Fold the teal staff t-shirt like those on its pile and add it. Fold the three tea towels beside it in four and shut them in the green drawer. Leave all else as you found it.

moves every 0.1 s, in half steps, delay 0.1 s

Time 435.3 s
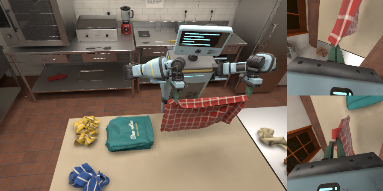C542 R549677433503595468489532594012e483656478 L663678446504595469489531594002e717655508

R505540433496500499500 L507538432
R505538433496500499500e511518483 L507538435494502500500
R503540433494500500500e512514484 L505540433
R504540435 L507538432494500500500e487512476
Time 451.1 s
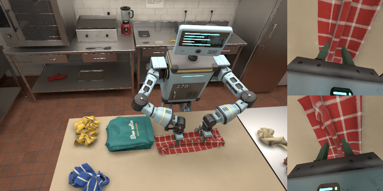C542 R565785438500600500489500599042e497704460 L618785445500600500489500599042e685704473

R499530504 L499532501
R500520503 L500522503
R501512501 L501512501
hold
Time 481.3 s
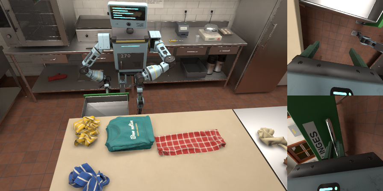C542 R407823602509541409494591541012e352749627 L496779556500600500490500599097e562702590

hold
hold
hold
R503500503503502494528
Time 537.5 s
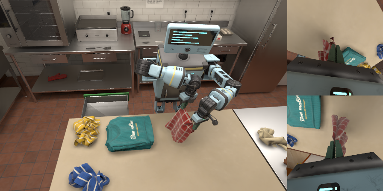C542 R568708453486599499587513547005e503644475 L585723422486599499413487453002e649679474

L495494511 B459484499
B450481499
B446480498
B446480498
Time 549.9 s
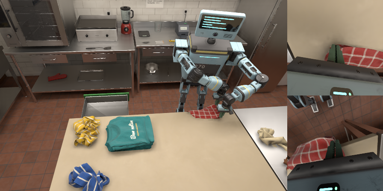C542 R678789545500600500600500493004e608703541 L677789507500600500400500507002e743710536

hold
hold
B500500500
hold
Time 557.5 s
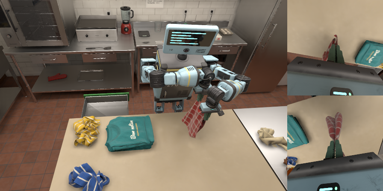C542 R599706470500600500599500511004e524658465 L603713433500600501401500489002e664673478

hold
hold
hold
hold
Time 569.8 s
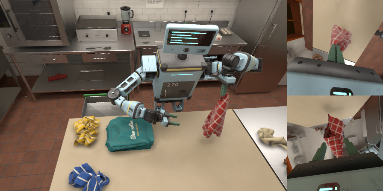C542 R564735448593535510489500599058e452718488 L626677452503597475490525596002e687652501

hold
hold
hold
hold
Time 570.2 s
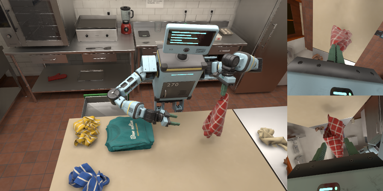C542 R564735448593535510489500599058e452718488 L626677452503597475490525596002e687652501

hold
hold
hold
hold
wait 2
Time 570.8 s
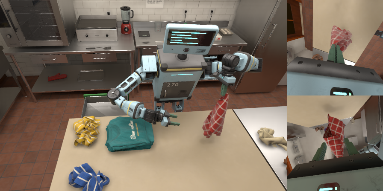C542 R564735448593535510489500599058e452718488 L626677452503597475490525596002e687652501

hold
hold
hold
hold
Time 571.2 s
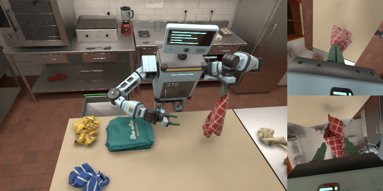C542 R564735448593535510489500599058e452718488 L626677452503597475490525596002e687652501

hold
hold
hold
hold
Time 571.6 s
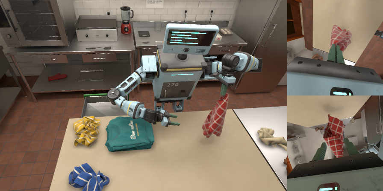C542 R564735448593535510489500599058e452718488 L626677452503597475490525596002e687652501

hold
hold
L500498500499494501500
L500498503499486504500
L500496503499476507500
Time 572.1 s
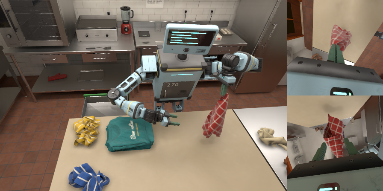C542 R564735448593535510489500599058e452718488 L626677452503597475486525596002e687652502

L500496503497468509500
L499496504497466509500
L499496504499466510500
L500494503497466511500
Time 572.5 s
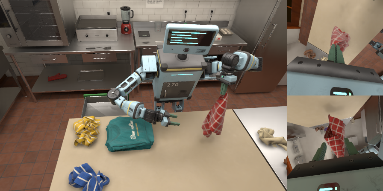C542 R564735448593535510489500599058e452718488 L626676453502596474462525589002e687651503

L500494503497466511500
L499496504499466510500
L499496504499466510500e499488510
L499496504497466509500
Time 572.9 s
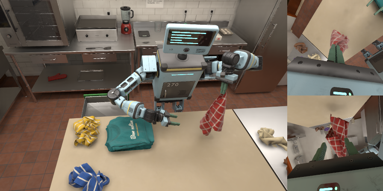C542 R564735448593535510489500599058e452718488 L626675454502596473439522576002e688650504

L500494503497466509500
L499492504497468511500
L500496503497466511500
L502496504499466510500
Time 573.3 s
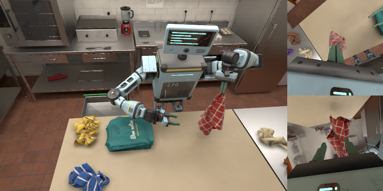C542 R564735448593535510489500599058e451718488 L626674455501596472420518557002e688648506

L499496504499466510500
L500496503499466510500
L500494503497466509500
L500494503497466509500
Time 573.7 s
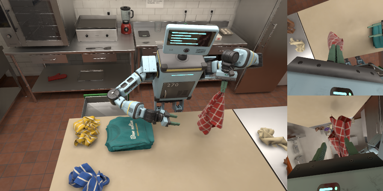C542 R564735448593535510489500599058e451718488 L626673456502596471406512533002e688647507

L499496504497466511500
L499496504497466511500e499486513
L500494503499466510500
L500494503499466510500
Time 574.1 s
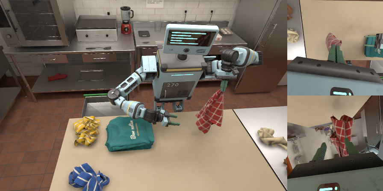C542 R564735448593535510489500599058e451718488 L626672456502595470400505507002e688645509

L500498503499466510500
L500494503497468509500
L499494504496466510500
L500496506497466511500
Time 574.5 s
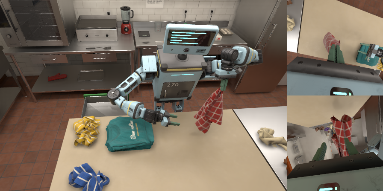C542 R564735448593535510489500599058e452718488 L626671457503595469402497482002e687643510

L502496504499468510500
L500496503499474507500
L499498501500480506500
L499498501500490503500
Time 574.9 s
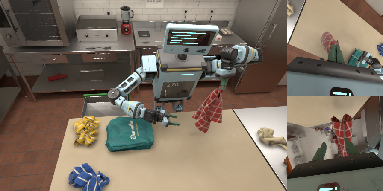C542 R564735448593535510489500599058e452718488 L626670458503595469409490460002e687642512

hold
hold
hold
hold
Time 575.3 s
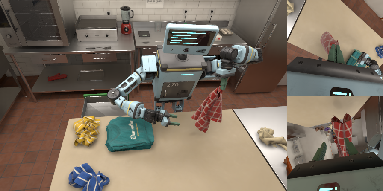C542 R564735448593535510489500599058e452718488 L626670458504595469410490458002e687641512

hold
hold
hold
hold
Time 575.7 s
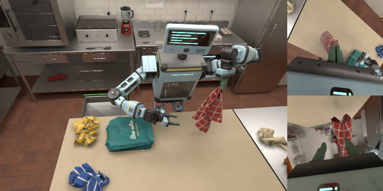C542 R564735448593535510489500599058e452718488 L625670458504595469410490458002e687641512

hold
hold
hold
hold
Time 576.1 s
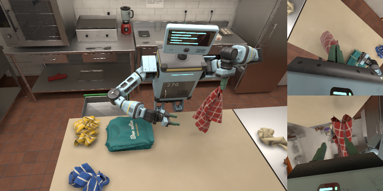C542 R564735448593535510489500599058e452718488 L626670458504595469410490458002e687641512

hold
hold
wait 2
R514496502500500497500
R530492503500500497494
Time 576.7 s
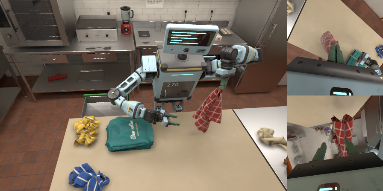C542 R564735448593535510489500599058e452718488 L626670458504595469410490458002e687641512

R545486505500500494500
R555480506501500493495e529504472
R560480507501500493500e533502468
R560480507501500493496e535504469 L500500500
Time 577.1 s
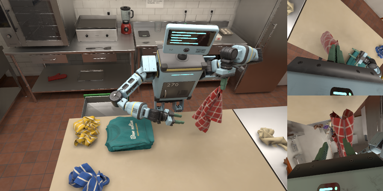C542 R573732449595531511489500599048e457719483 L626670458504595469410490458002e687641512

R560480507501500493500e539506471
R560478504500500492495e540504472
R561480506500500492500e540502472
R558482506501500493497
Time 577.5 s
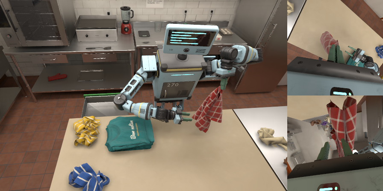C542 R586728450596525511489500599039e465720477 L625670458504595469410490458002e687641512

R545486505501502493500
R533490503
R517494502
hold
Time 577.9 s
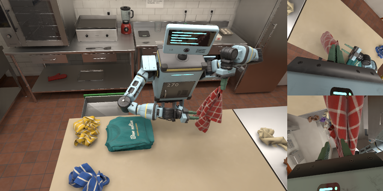C542 R597725451597521510489500599036e473721472 L626670458504595469410490458002e687641512

hold
R499500501
hold
R504500501
R511498503
R520498502
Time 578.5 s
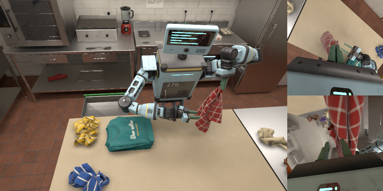C542 R598724451597521510490500599036e473720471 L625670458504595469410490458002e687641512

R527496504500498500497
R530496503
R531496505e524488484
R530496506e522484485
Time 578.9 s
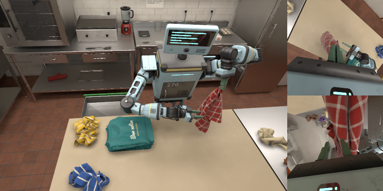C542 R603724452597521511489500599036e478720469 L626670458504595469410490458002e687641512

R530496506e524488487
R530496503e524490487
R528498505e524490487
R524496504
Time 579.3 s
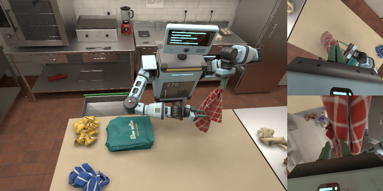C542 R610723453597521511489500599033e483717466 L625670458504595469410490458002e687641512

R518496504
R511498503501500499497
hold
hold
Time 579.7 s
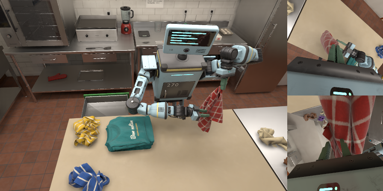C542 R614722454597520511489500599030e487716464 L626670458504595469410490458002e687641512

hold
hold
hold
hold
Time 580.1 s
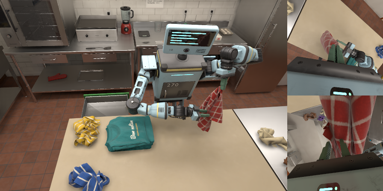C542 R614722454597520511489500599030e487716464 L625670458504595469410490458002e687641512

R500500500500500500470
hold
hold
hold
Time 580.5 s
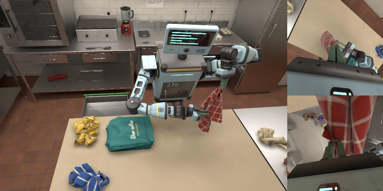C542 R614722454597520511489500599008e487716464 L626670458504595469410490458002e687641512

hold
hold
hold
hold
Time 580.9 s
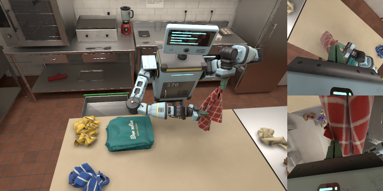C542 R614722454597520511489500599002e487716464 L626670458504595469410490458002e687641512

hold
hold
hold
hold
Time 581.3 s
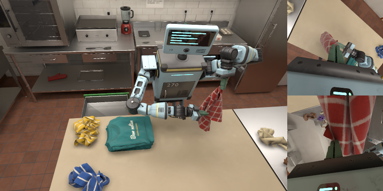C542 R614722454597520511489500599002e487716464 L626670458504595469410490458002e687641512

hold
hold
hold
hold
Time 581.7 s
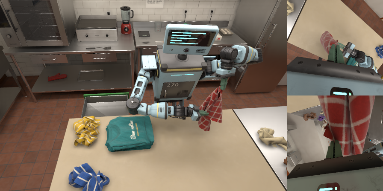C542 R614722454597520511489500599002e487716464 L626670458504595469410490458002e687641512

hold
hold
hold
hold
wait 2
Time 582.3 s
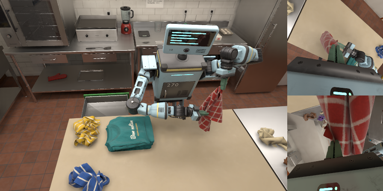C542 R614722454597520511489500599002e487716464 L626670458504595469410490458002e687641512

hold
hold
hold
hold
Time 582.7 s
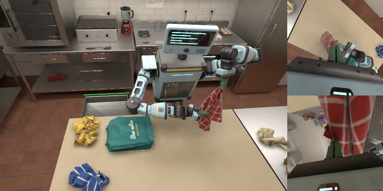C542 R614722454597520511489500599002e487716464 L626670458504595469410490458002e687641512

hold
R489494497499500504500
R473488494500500508500
R459480491499500513500 L501500501
R449472490498500514500 L501502501503502500500
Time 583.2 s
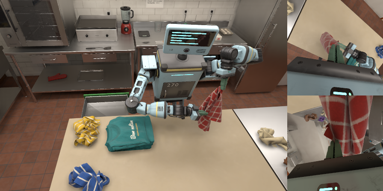C542 R612721453597523511489500599002e485713464 L626670458504595469410490458002e687641512

R449466490498500517500e462442505 L503504500
R450462491498500517500 L504504498503502500500
R456458491496500518500 L506504500501504501500
R462456494495500520500 L507506501501506501500
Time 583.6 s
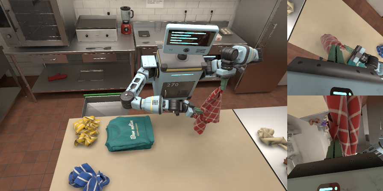C542 R600713451593535510489500599002e476702465 L626671458503595470409490459002e687642512

R467448494491502521500 L508504500501512501500
R472446495489502523500 L511506500502516504500
R476444494488502522500e497428506 L513508498502518507500
R479444493488502522500 L513508498503518506500
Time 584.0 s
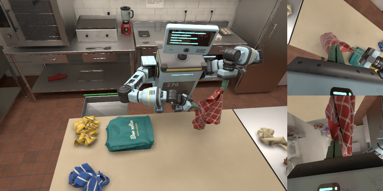C542 R593702450587550507490504599002e473689466 L628672458499596471406489467002e690645512

R481442493488502522500 L511508497503516506500
R484442496488502519500 L508510497500516506500
R490440499486502520500 L504514498500520506500e519518507
R494440497486504520500 L500512497500522508500e517518505
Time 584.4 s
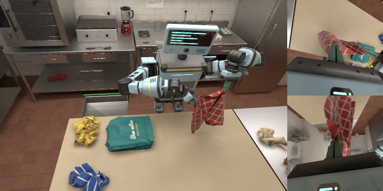C542 R588689449578563501490511599002e475675468 L630674457491596473403485480002e695649513

R497438497485506522500 L498514496499524513500e520524505
R499440499484506520500 L496518496498526514500
R501440501484506520500 L494522497495526514500
R503438500484506520500e537434519 L493522496495524514500
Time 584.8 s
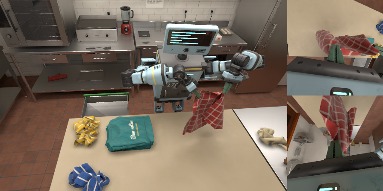C542 R587676449567574491490521597002e481660470 L630678456478594475403477498002e699654513

R506438500484506520500e542434523 L490524496498524514500
R507442501484504520500e543444522 L489524497498524514500
R507452501486504514500e536454520 L491520497496520510500
R506468500490504510500 L494516497499514507500
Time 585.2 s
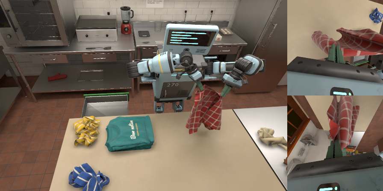C542 R588662449554582479490531595002e490647474 L628683456464590478407467516002e703661514

R503480500 L496506499
L500504500500502500500
L500502500
hold
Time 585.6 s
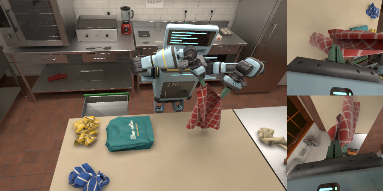C542 R589658449549583475490534593002e494642476 L627685455459589480410464523002e704664514

hold
hold
hold
hold
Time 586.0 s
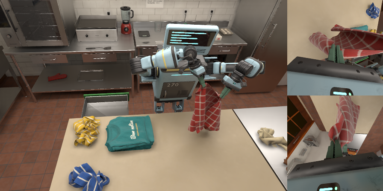C542 R589658449550583475490534593002e494643476 L627685455459589479410464523002e704664514

hold
hold
hold
hold
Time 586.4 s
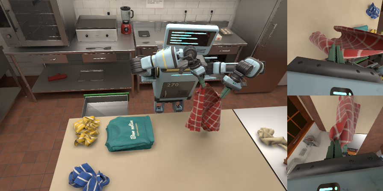C542 R589658449550583475490534593002e494643476 L627685455459589479409464523002e704664514

hold
hold
hold
hold
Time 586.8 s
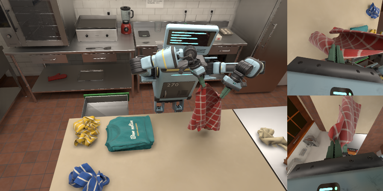C542 R589658449550583475490534593002e494643476 L627685455459589479409464523002e704664514

hold
hold
hold
hold
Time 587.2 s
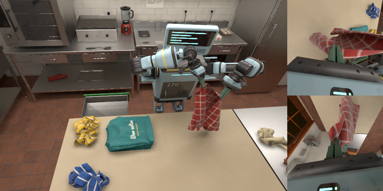C542 R589658449550583475490534593002e494643476 L627685455459589479409464523002e704664514

hold
hold
hold
hold
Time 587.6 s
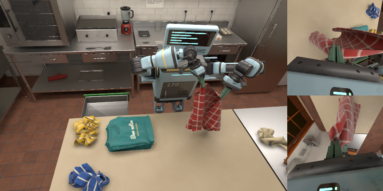C542 R589658449550583475490534593002e494643476 L627685455459589480409464523002e704664514

hold
hold
hold
hold
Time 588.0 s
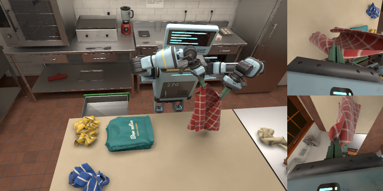C542 R589658449550583475490534593002e494643476 L627685455459589479409464523002e704664514

hold
hold
hold
hold
